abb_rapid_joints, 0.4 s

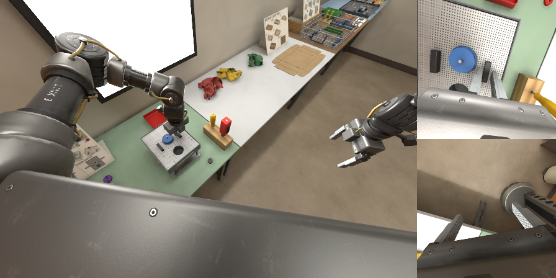R joints 115 64 -123 118 -77 5 -125, 419 -440 1127, 0 0 -100, -100 6 0, 110. L joints 90 23 -120 105 -69 -16 44, 497 229 992, 13 17 -98, 79 -61 0, 20. Torso joints 915. Base. Camera 118 10 1596, 51 8 -86, 15 -99 0
T_ROB_R: MoveAbsJ [114.9,64.3,-122.5,118.3,-76.6,4.8,-124.8], vmax, fine, tool0;
T_ROB_R: g_MoveTo 110.0;
T_ROB_L: MoveAbsJ [90.5,22.7,-120.1,104.9,-69.3,-15.8,44.3], vmax, fine, tool0;
T_ROB_L: g_MoveTo 19.6;
Set_torso [915.4];
Set_base [0.0,0.0,0.0];

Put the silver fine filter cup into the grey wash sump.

T_ROB_R: MoveAbsJ [115.2,64.3,-122.4,118.4,-76.9,5.1,-124.8], vmax, fine, tool0;
T_ROB_L: MoveAbsJ [93.4,22.7,-120.7,107.1,-69.7,-13.7,45.9], vmax, fine, tool0;
Set_torso [913.4];
